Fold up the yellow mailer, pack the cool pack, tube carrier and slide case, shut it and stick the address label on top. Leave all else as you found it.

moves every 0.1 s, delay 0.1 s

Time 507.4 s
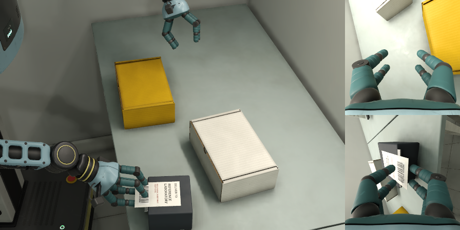C542 R475728429577564504436577497027t519478631i519522631m481522631r481478631e369654406 L506702560532584456407537504058t519537631i519463632m481463631r481537631e425658628

hold
hold
R499499501
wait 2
Rt500505500i500495500m500495500r500505500
R499499501
Rt500505500m500495500
Rt500505500i500495500m500495500r500505500
Rt500505500i500495500m500495500r500505500
Rt500505500i500495500m500495500r500505500
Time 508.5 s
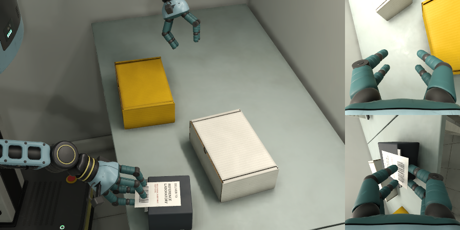C542 R475728429577564504436577497017t519484631i519517631m481517631r481483631e369654406 L506702560532584456407537504058t519537631i519463632m481463631r481537631e425658628

R499499501t500505500i500495500m500495500r500505500
Rt500505500i500495500m500495500r500505500
Rt500505500i500495500m500495500r500505500
Rt500505500i500495500m500495500r500505500
Rt500505500i500495500m500495500r500505500
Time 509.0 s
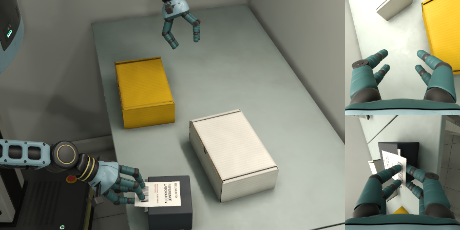C542 R475728429577564504436577497002t519492631i519510631m481509631r481491631e369654406 L506702560532584456407537504058t519537631i519463632m481463631r481537631e425658628

Rt500502499i500498499m500497499r500502499
Rt500505497i500492496m500492496r500507496
Rt500509495i500487493m500487493r500512493
R500497501t500510495i500486493m500486493r500514493
R501492501500499500500i500488494
